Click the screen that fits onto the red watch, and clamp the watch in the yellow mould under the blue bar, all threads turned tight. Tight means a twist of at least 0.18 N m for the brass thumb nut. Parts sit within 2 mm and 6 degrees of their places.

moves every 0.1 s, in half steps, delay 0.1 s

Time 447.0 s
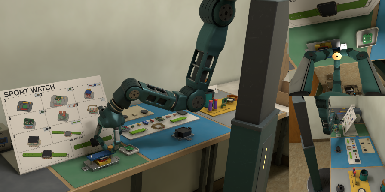C518 R476657567500600500600500510021t500481651i516510651m484509651e552615595

Ri489494495m512493494
hold
R500500500500528500500
R500500500500574500500
R500500500500606500500
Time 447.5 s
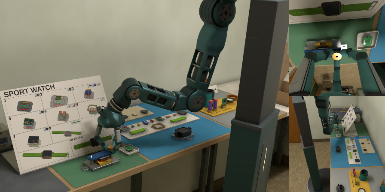C518 R476657567500600500600500496020t500481651i516509651m484509651e551615593

R500500500500618500500
R500500500500620500500t500504498i494497497m506497497
R500500500502618499500t500501500i500500501m501500500
R500500500503564501500t500499500i501501500m499500500
R500500500500468500500t500498500i501501500m499501500
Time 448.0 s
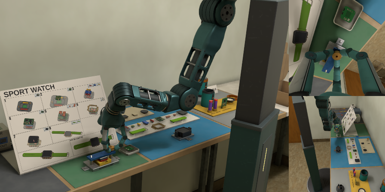C518 R476657567500600500551500414022t500481651i517510651m484509651e540610585

R500500500499404498500
R501500502500384500500
R501500502500382500500t500499501i501500501m499501501
R501500502498382501500t500503499i496497498m504498498
R498498501498436501500t500507498i490494496m510494496
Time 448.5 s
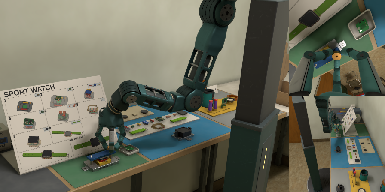C518 R476657567501600501598499481026t500478652i518511652m482510652e551615593

R498498501499530503500t500510496i487493494m513493494
R500500500500594500500t500507497i491495496m510494495
R499500498500616500500m511494495
R499500498501620502500t500503499i496498498m505497498
R499498498501620502500t500500501i499500500m499500500
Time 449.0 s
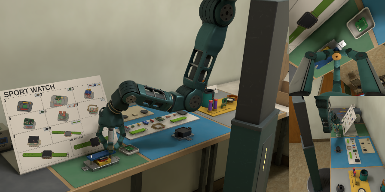C518 R476657567501600500584499445020t500481651i516509651m484509651e546613589

R498498501502564499500t500499500i501500500
R498500501501468497500t500499500m499501500
R500500500499404498500t500499499i500500499
R503500501500384500500
R501500502500382500500t500499500i500500501
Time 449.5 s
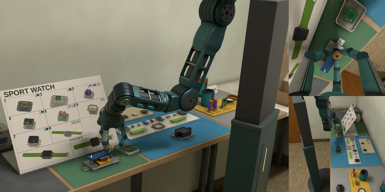C518 R476657567501600500573499432025t500479652i518510652m482510652e544612588

R501500502498382501500t500504499i495497498m505497498
R498500501498436501500t500508498i490494496m510494496
R498500501501530502500t500510496i488493494m512493494
R500500500500596500500t500508497
R500500500500618500500
